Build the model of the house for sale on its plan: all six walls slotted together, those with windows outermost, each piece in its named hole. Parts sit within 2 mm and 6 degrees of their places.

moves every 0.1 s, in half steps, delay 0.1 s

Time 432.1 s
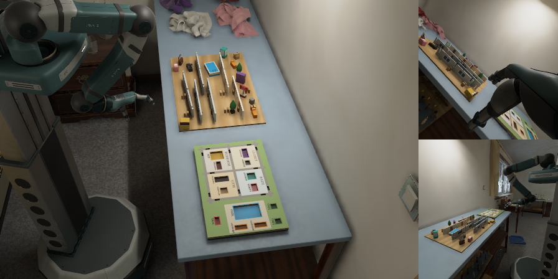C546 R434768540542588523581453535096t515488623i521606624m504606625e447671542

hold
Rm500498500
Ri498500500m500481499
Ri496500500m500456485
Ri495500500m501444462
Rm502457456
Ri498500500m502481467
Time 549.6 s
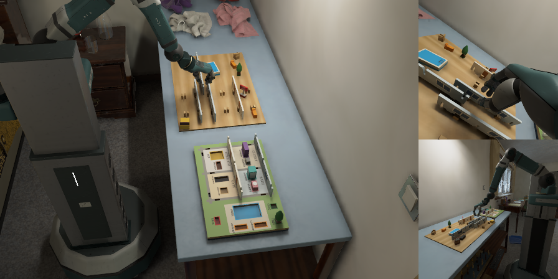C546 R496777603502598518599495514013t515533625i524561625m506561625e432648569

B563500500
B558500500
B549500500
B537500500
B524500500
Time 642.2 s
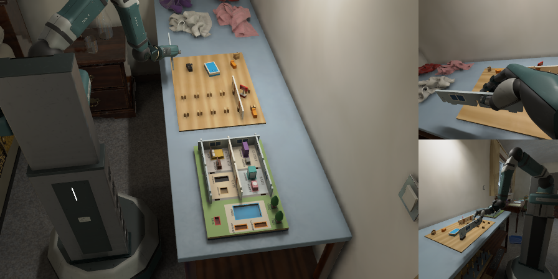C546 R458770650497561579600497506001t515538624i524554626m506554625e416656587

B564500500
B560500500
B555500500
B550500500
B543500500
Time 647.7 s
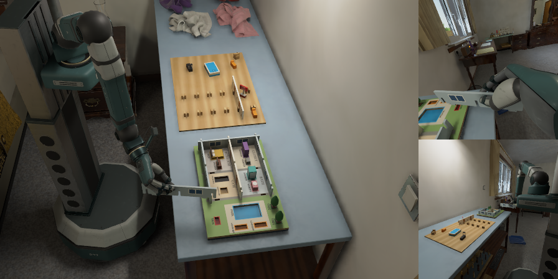C546 R471770448577561484482497402001t515538624i524553626m506554625e420656504

R516500516500496500500
R534498536500490500500
R553498558500486500500
R564498569500482500500
R573500576500480500500
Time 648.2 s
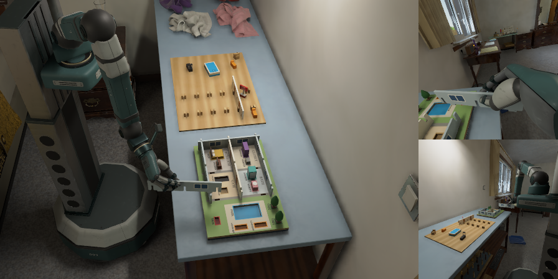C546 R477770455578561489488497401001t515538624i524553626m506554625e424656507

R577500580500478498500
R578500582502478498500
R576500582502480500500
R576498582502480500500
R577500580502480500500
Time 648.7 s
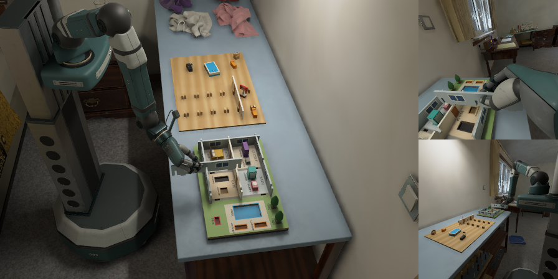C546 R496770475579561503506498400001t515538624i524553626m506554625e434656516

R577500580500480500500
R578500582500480498500
R576498582500480498500
R569500577502482500500
R546498549500488500500
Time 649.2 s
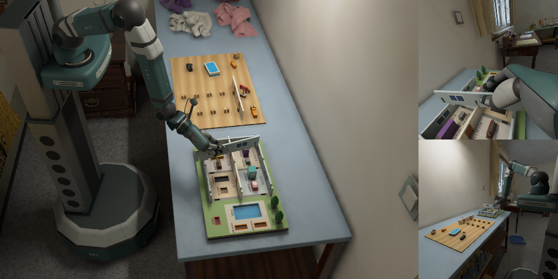C546 R515770495578560518524498403001t515538624i524553626m506554625e442657527

hold
R502500504
hold
R500500504 B500500499
B500500495
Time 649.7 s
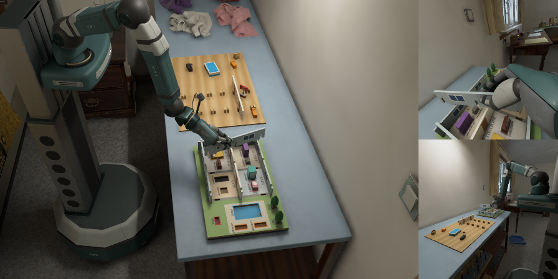C546 R521770502577560522529498404001t515538624i524553626m506554625e445658530

B500500489
B500500480
R500500498 B500500472
B500500463
R500500498 B500500456
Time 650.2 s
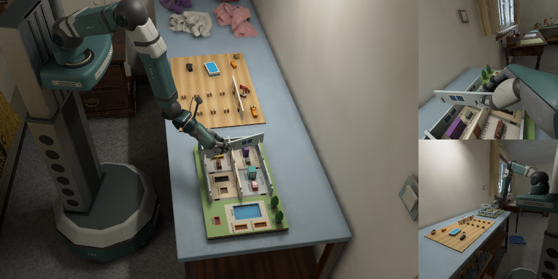C546 R517770494578560518524498403001t515538624i524553626m506554625e443658526

B500500449
Rt503517493i497490495 B500500442
R498500500 B500500436
R498500498 B500500430
B500500425
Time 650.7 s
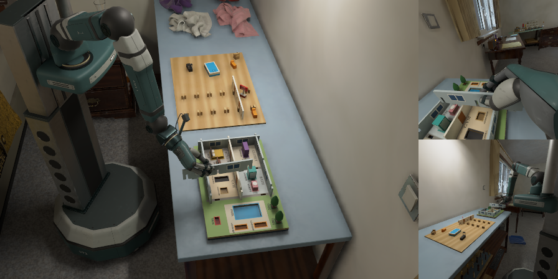C546 R501770466580560503505498400001t515538624i524553625m506554625e434658512

B500500421
B500500419
B500500415
B500500413
B500500411
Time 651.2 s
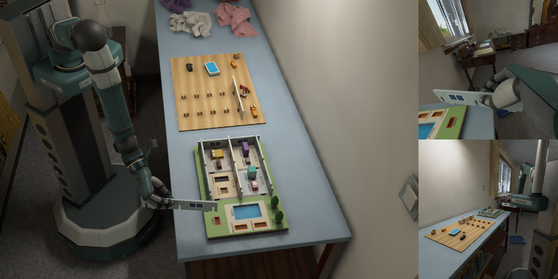C546 R468770431577560481477498403001t515538624i524553625m506554625e416658494

B500500411
B500500412
B500500413
B500500415
B500500418
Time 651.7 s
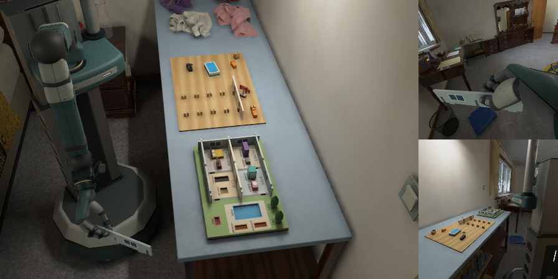C546 R421770405568560458448498414001t515538624i524553625m506554625e391658481

B500500421
B500500426
B500500431
B500500437
B500500443
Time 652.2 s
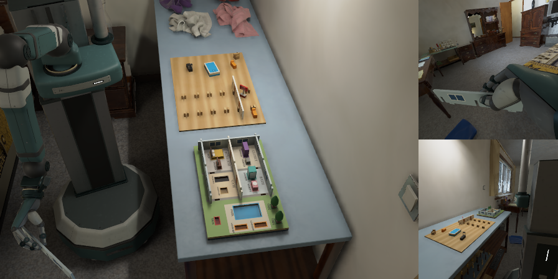C546 R379770396555560442429498430001t515538624i524553625m506554625e366658476

B500500450
B500500458
R502498500 B500500466
B500500473
B500500481
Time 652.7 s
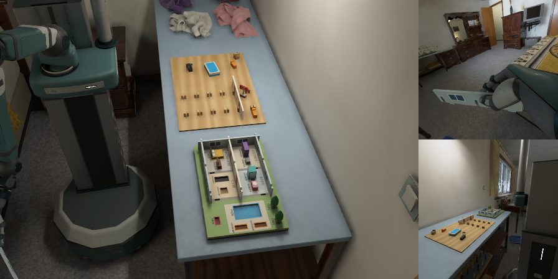C546 R346770396543560433417498445001t515538624i524553625m506554625e351658477

Ri497491496m499491495 B500500490
R502500500 B495500497
B483500500
B468500501
B458500501
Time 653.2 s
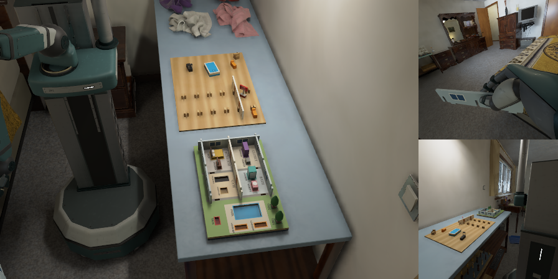C546 R339770398540561432415498448001t515538624i523554625m506554625e348658480

R499496506 B460500501
B472500501
hold
B499500506
B501500513
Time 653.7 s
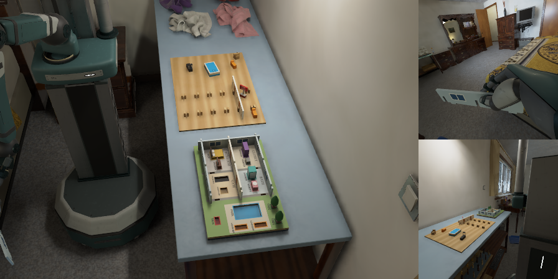C546 R337769415541560431415498448001t515538624i523554625m506554625e345658495

B500500523
R502498504500500500500 B500500531
R502500500 B500500539
B500500546
B500500553
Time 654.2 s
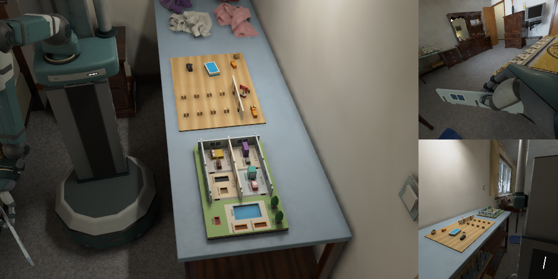C546 R352770413547560435420498441001t515538623i523554625m506554625e353658494

R500498502 B500500561
B500500566
R502500500 B500500571
B500500576
R502498502500500500500 B500500580
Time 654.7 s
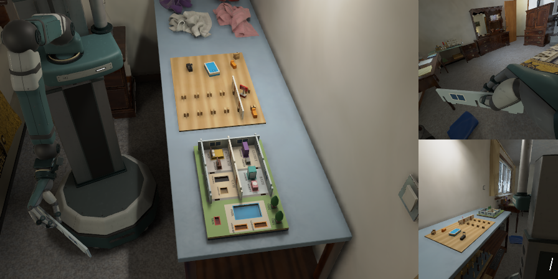C546 R389770415559560447434498425001t515538623i523554625m506554625e373658495

B500500583
B500500586
R500500500 B500500588
B500500589
B500500589
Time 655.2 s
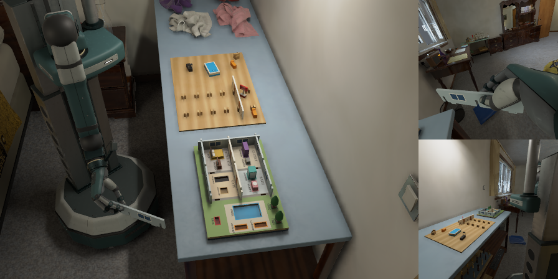C546 R438770432572560467460498409001t515538623i523554625m506554625e399658503

B500500588
B500500587
B500500584
B500500581
B500500577
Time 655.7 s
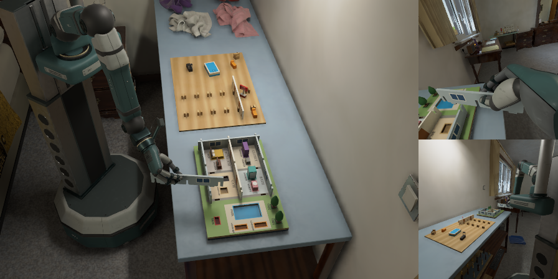C546 R481770463579560491490498401001t515538623i523554625m506554625e421658519

B500500572
B500500567
R500500500 B500500561
B500500555
B500500548
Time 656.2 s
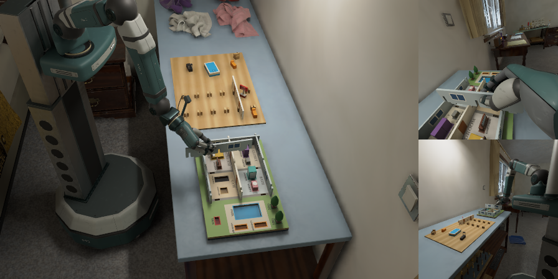C546 R507770497579560511515498401001t515538623i523554625m506554625e436658537

Rt502517494i498491497 B500500540
R500500498 B500500531
B500500523
B500500515
R498500498
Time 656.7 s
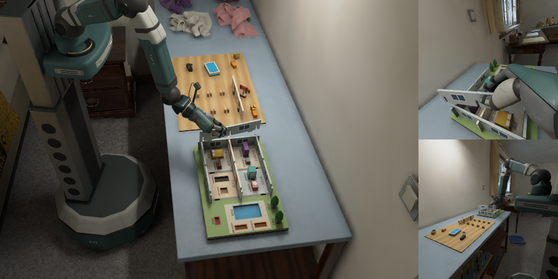C546 R517770517577561521528498404001t515538624i523554626m506554625e441658547

hold
hold
hold
hold
R504500520500496500500
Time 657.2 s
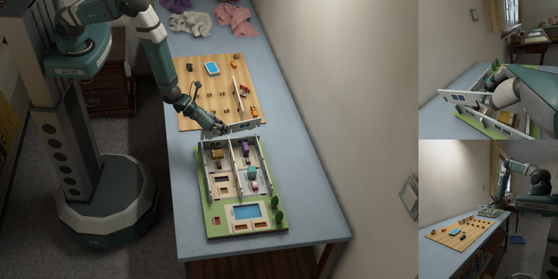C546 R518770519577561522529498404001t515538624i523554626m506554625e442658548

R509500543500492500500
R514498567500488498500
R517498583500484498500
R521500594500482496500
R521500598500480496500
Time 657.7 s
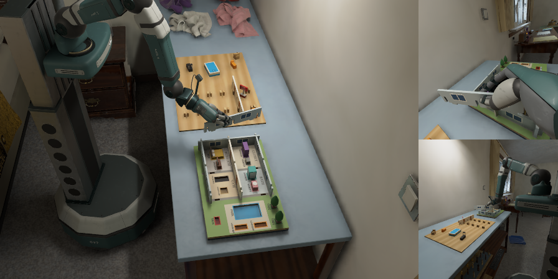C546 R521770533575560528537497407001t515538624i523554626m506554625e444658553

R521500600500480496500
R521500598500480498500t501517493m500493496
R521500600500480498500
R523500600500480496500
R523500600500480496500
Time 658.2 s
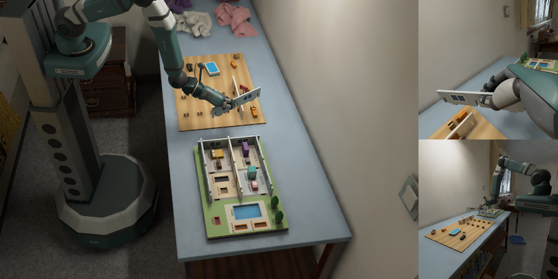C546 R526770559571559540552495415001t515538624i523554626m507554625e448658565

R520500592500482498500
R513498561
hold
hold
R500500502500500500500
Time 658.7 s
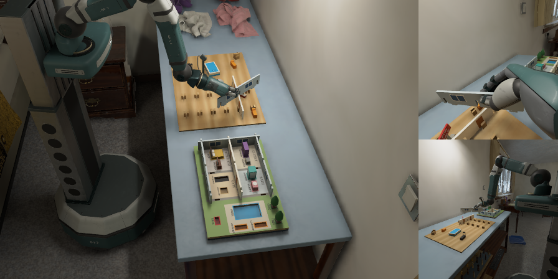C546 R529770574567558547560495420001t515539624i523554626m507554625e450659574

hold
hold
hold
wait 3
B500500494
B500500483
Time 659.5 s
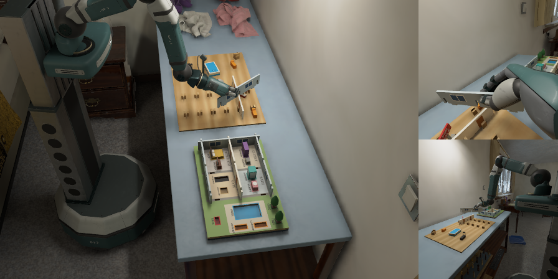C546 R529770574567558547560495421001t515539624i523554626m507554625e450659574

B500500469
B500500456
R500498498 B500500445
B500500436
R500500498 B500500429
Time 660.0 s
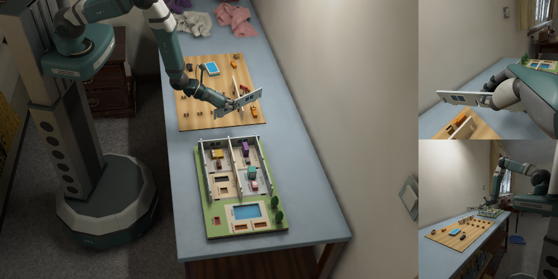C546 R526770550573558537549495413001t515539624i523554626m507554625e448659563

B500500423
R498500498 B500500419
B500500418
B500500418
B500500422
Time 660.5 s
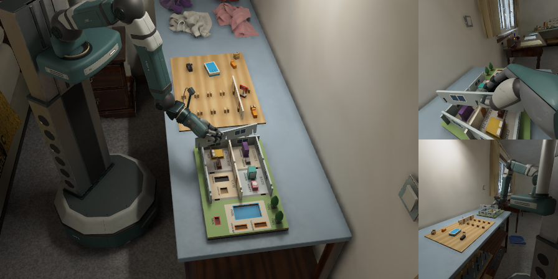C546 R510770505580558515523495403001t515539624i523554626m507554625e439659540

B500500428
R500500500 B500500435
B500500445
B500500455
R500498502 B500500467
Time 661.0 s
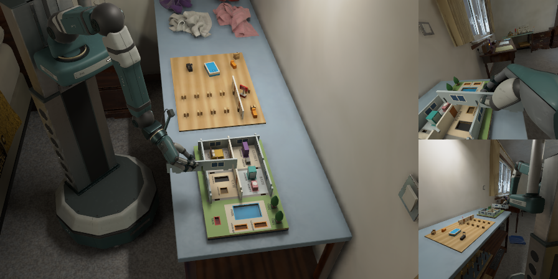C546 R488770472582558496499495400001t515539624i523554626m507554625e426659522

R502498502 B500500480
hold
R502500502
hold
hold
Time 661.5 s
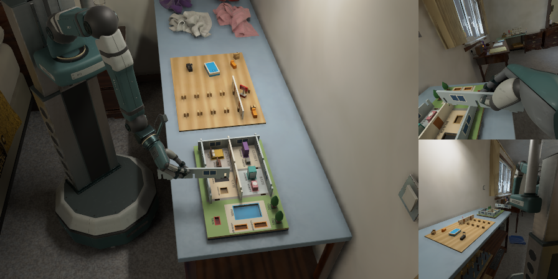C546 R483770466581558493495495400001t515539624i523554626m507554625e422659517

hold
R522500498500498500500
R545500493500496500500
R571500488502494498500
R587500486502492498500
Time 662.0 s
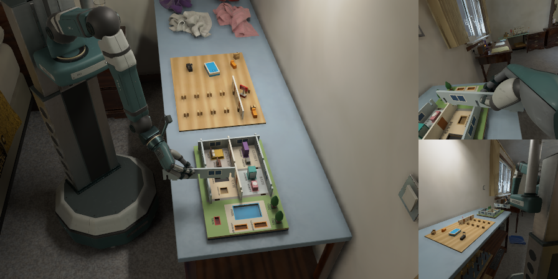C546 R489770466582557495497495400001t515539624i523554626m507554625e423660518

R597500485502492498500
R599500485504492498500
R599504485504494496500
R597512485502494496500
R581528487502494498500
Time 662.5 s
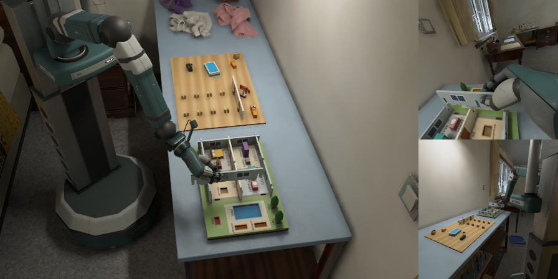C546 R514771462583555502503498400001t515539624i523554626m507554625e431669520

R561540489
R532530494
hold
hold
hold
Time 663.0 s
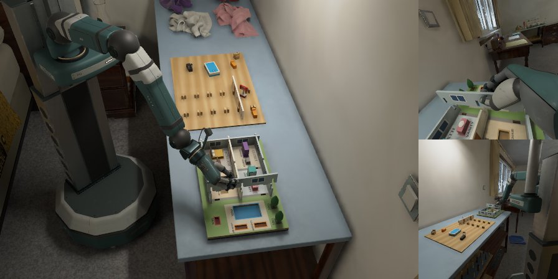C546 R525776460584555504506498400001t515539624i523554626m507554625e435681521

R500502498500500500500
hold
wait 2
R498498498
hold
hold
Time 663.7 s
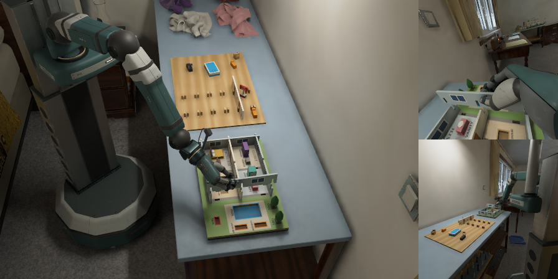C546 R524777460584555504506498400001t515539624i523554626m507554625e435681521

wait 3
R500500500
R500502500
hold
hold
R500502500
R500508500
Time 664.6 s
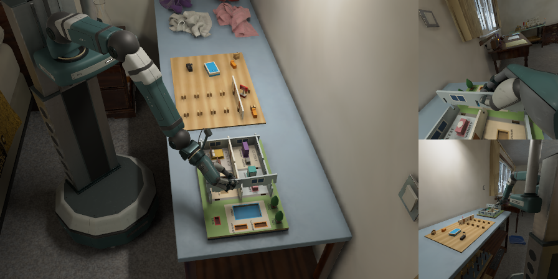C546 R524777460584555504506498400001t515539624i523554626m507554625e435682521

R500516498
R500522498
R498526500
R498528500
R500526500t503516494i499491496
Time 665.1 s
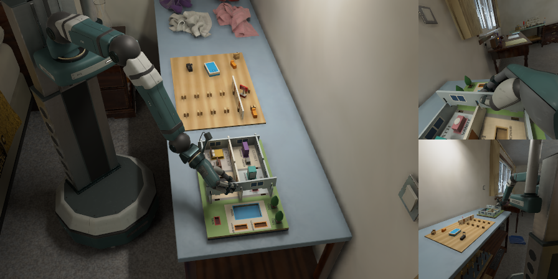C546 R524782460584555504506498400001t515539624i523554626m507554625e435686520

R500526500
R500522500
R498522500
R500518500t502517494i498492497
R500516500
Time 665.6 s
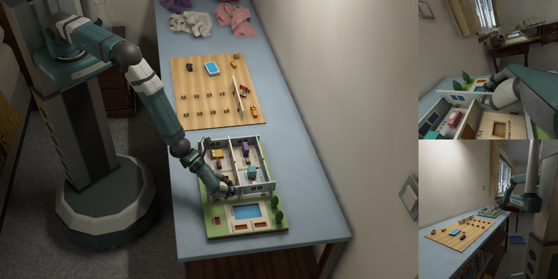C546 R524788460584555504506498400001t515538624i525554625m507554624e436691520

R500512500
R500510498
R500508500498500500500
R500508500496498504500
R502504500497496506500
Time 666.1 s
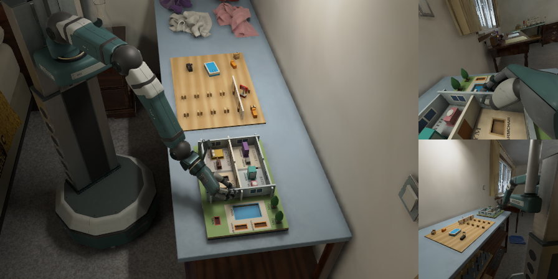C546 R524791460583555504506498400001t515539624i525554625m507554625e436695520

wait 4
Rt501509497i499496498m499496498
Rt501500500i500499500m500499500
Rt500498500i500502500m500502500
Rt500496500i500504500m500504500
hold
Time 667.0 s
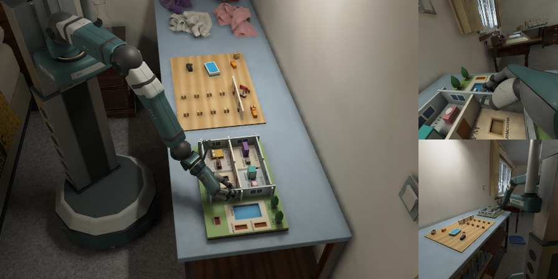C546 R524791460582557504508497400004t516537624i525555626m507555625e436695520

Rm500503500
Ri500503500
Ri499502500m500501500
hold
hold
R500490500m500501501
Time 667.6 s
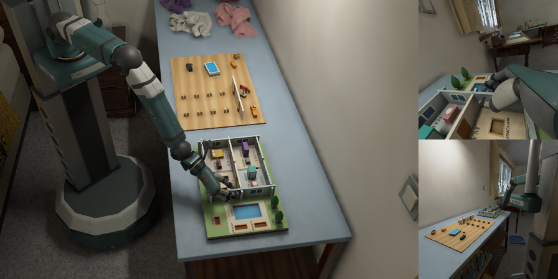C546 R525791460582557504508497400011t515534624i525560625m507559625e436695520

R500472500
R500450500
R500432500
R500440500
R500466500
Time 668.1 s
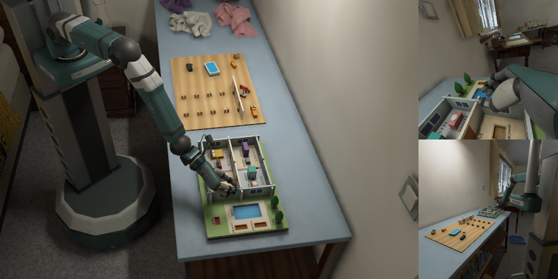C546 R525784460582557504508496400011t515534624i524560625m507560626e436686520

hold
hold
hold
hold
R498500500500500500500
R498500498
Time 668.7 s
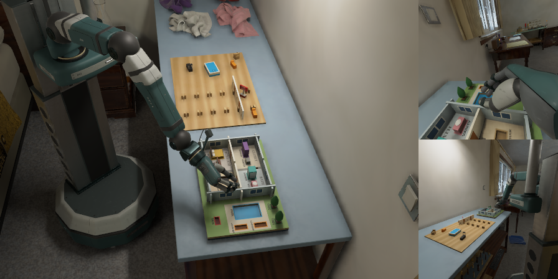C546 R524778460582557504508497400011t516534624i524560625m507560626e435683520

hold
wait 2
R500498500
Re498498500
Re498500502
Re496502502
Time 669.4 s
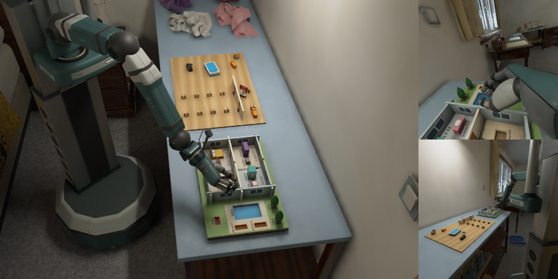C546 R524778460582557504507497400011t516534624i524560625m507560626e435682520

R500498500e494502505
Re494504505
Re492504505
Re493506507
Re493508507
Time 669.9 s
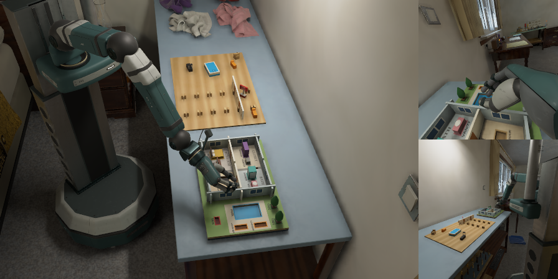C546 R524778460582557504507496400011t516534624i524560625m507560626e434683521

Re491508507
Re491508507
Re493510507
R500500500e492508505
Re494506503
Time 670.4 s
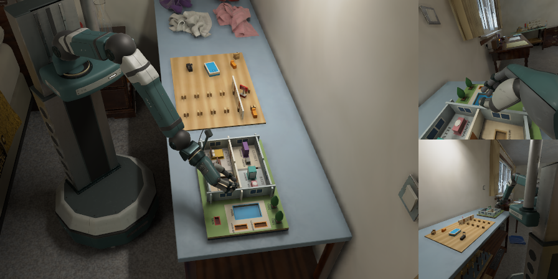C546 R524778460582557504507497400011t516534624i524560625m507560626e432686523

Re496506502
hold
hold
hold
hold
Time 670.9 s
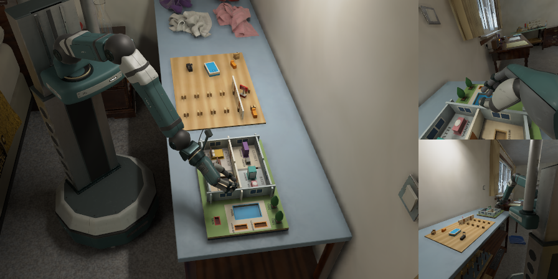C546 R524778460582557504507497400011t516534624i524560625m507560626e431687524

hold
Rt500499500i500501500
Rt499494502i499508502m499496497
Rt499479503i498523503m498485483
Rt500465501i495535500m499481464
Rt500462498i495536497m500488461
Rt501472496i495525495m501498469
Ri495512497m501501484
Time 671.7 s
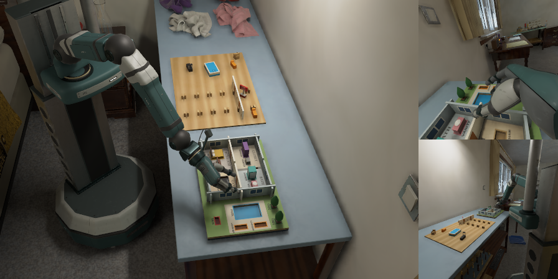C546 R524778460582557504507497400050t515503626i520594627m505542592e431687524

hold
Rm500500496
hold
Rm500501498
R500500516500498502500t500515502i500484502
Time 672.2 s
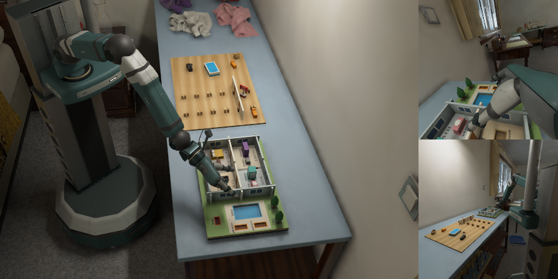C546 R524778460582557504507496400071t516488623i515606624m506543575e431687524

R495500549498492504500t500517502i500483502
R493498579497488506500i500485501
R491498600497484508500t500510500i500496500
R492498610497482508500t500502499i500496500
R491500614495480511500t500503499i500496500
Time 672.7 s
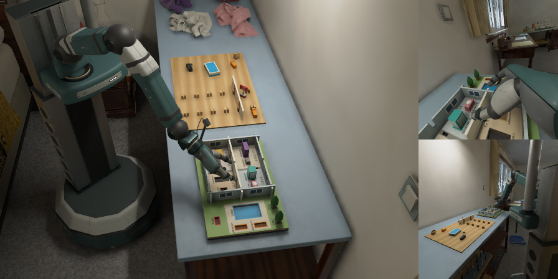C546 R522778476578561510516495401045t516506625i515589626m506544574e431681529

R493498614493478511500t500506500i501492500
R493498614493478513500t499502500i500499500
R495498615493476513500t500511500i500491500m500500499
R493498616494474515500t499498500i499502500m500500501
R493498616492474515500t500498500m500500501
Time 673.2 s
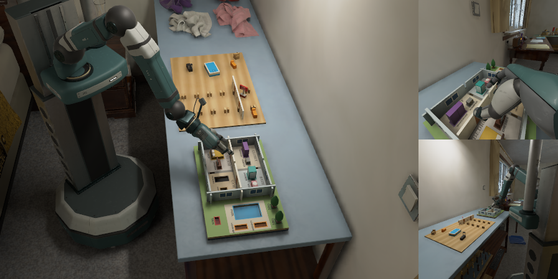C546 R520778505569570520536492407034t515513625i515580626m506544574e431671540

R493498616491472513500t500495500m500500501
R495498615491472513500
R495498615489470513500
R495498615489470513500
R495498617489468513500
